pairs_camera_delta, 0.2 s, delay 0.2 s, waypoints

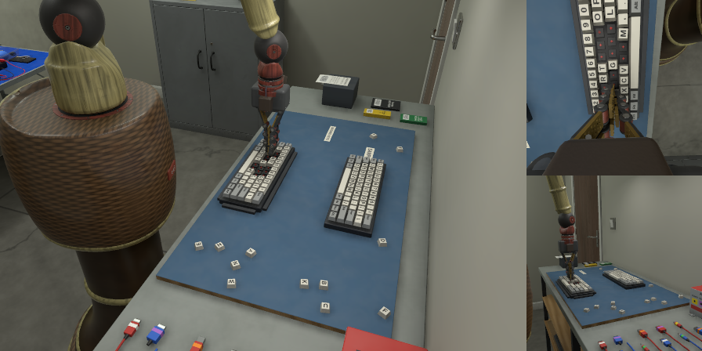R 20 -82 1167, 1 82 57, -94 -19 28, 0. Base. Camera 657, 0 -82 -57

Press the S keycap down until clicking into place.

position x=-9 y=+4 z=-31 rotation rx=-0.3 ry=-0.6 rz=+0.0 grip=+28 | base forward=+1 left=+1 turn_left=+0.0
